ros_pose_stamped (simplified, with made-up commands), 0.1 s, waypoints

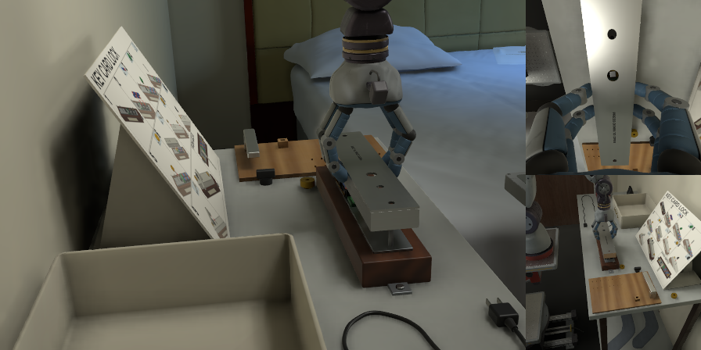R 658 -19 893, 0 1 -100, 100 0 0, 51, tips 19 -33 146, 18 34 146, -18 34 146, -18 -34 146. Camera 855 799 1205, -6 -93 -36, -99 9 -5
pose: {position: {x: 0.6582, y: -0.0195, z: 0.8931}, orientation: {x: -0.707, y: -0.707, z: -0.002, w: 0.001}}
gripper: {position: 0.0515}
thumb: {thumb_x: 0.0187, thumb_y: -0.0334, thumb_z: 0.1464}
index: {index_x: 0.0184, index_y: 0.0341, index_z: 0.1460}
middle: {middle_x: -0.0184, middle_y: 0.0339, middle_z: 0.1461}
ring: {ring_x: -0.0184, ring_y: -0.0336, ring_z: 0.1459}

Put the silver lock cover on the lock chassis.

pose: {position: {x: 0.6583, y: -0.0192, z: 0.8891}, orientation: {x: -0.708, y: -0.706, z: -0.003, w: 0.000}}
gripper: {position: 0.0366}
thumb: {thumb_x: 0.0187, thumb_y: -0.0087, thumb_z: 0.1388}
index: {index_x: 0.0184, index_y: -0.0024, index_z: 0.1334}
middle: {middle_x: -0.0184, middle_y: -0.0036, middle_z: 0.1332}
ring: {ring_x: -0.0184, ring_y: 0.0030, ring_z: 0.1331}
